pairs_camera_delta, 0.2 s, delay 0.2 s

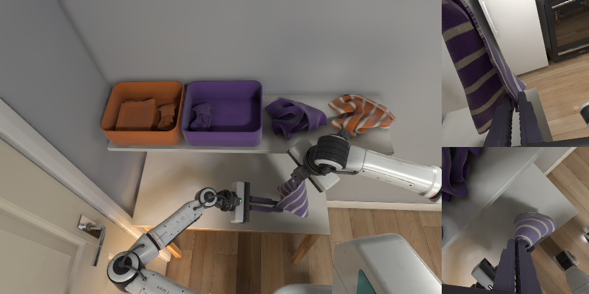R 220 82 864, -3 27 96, 59 78 -21, 3. L 196 204 1015, 94 17 30, -6 94 -33, 11. Base. Camera 1923, -8 -51 -86

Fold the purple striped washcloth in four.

R: position x=+0 y=+0 z=+0 rotation rx=+0.0 ry=+0.0 rz=+0.1 grip=+2 | L: position x=+0 y=+0 z=+0 grip=-5 | base forward=+0 left=+0 turn_left=+0.0
